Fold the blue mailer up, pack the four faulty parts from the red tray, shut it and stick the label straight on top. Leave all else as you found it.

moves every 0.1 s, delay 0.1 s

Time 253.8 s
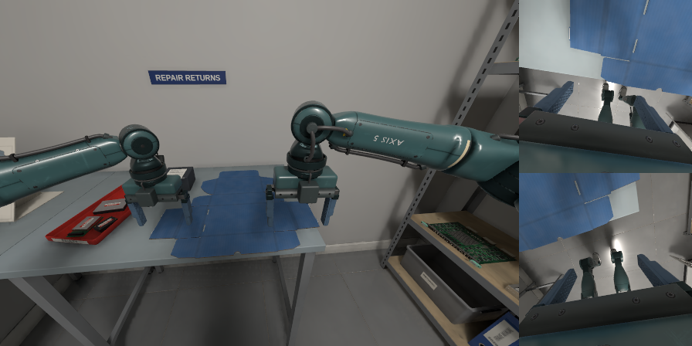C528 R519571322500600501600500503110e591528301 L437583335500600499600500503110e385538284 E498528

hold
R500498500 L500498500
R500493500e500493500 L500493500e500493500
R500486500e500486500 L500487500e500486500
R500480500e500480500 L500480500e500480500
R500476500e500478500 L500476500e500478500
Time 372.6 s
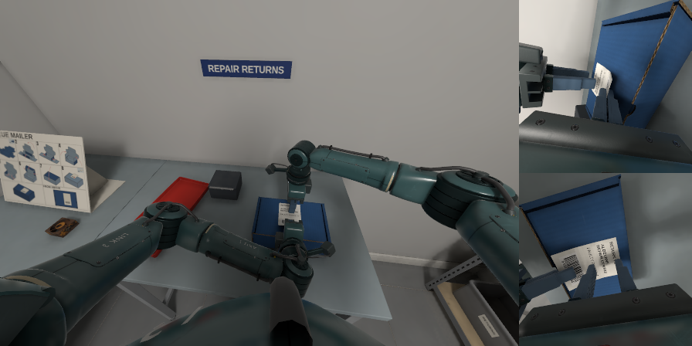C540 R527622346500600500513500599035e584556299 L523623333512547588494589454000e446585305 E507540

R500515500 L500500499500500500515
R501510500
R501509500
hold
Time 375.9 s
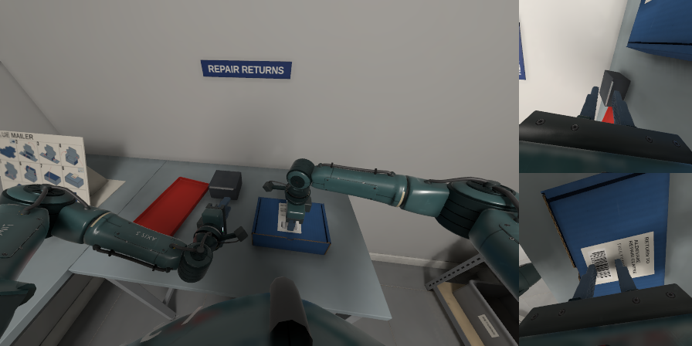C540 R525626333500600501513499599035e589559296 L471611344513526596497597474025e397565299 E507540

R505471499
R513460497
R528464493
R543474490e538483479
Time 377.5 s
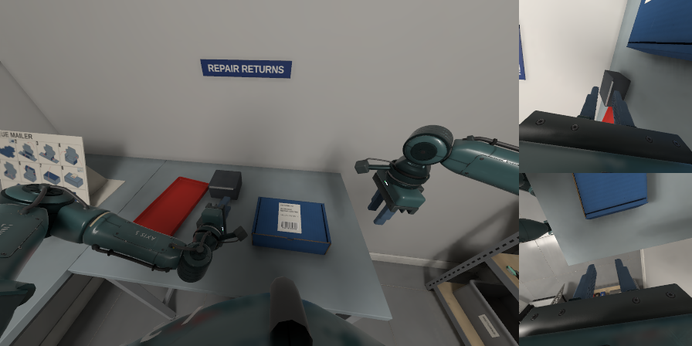C540 R576598320500600500513500599035e625544263 L471610343513526596497597474025e397565299 E507540

hold
hold
hold
hold
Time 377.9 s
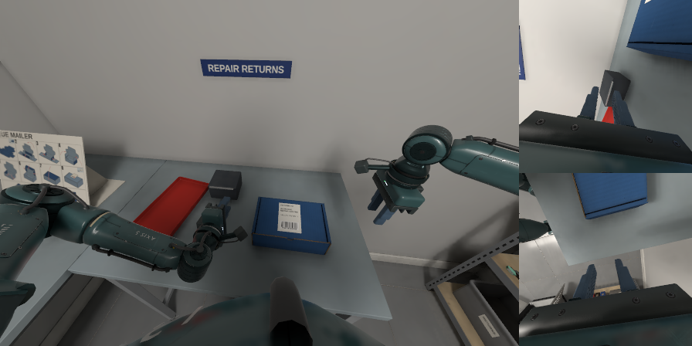C540 R576598320500600500513500599035e625544263 L471610343513526596497597474025e397565299 E507540

hold
hold
hold
hold
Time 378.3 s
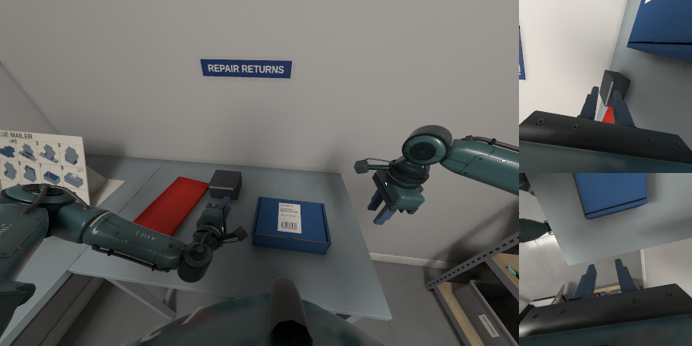C540 R576598320500600500513500599035e625544263 L471610343513526596497597474025e397565299 E507540

done
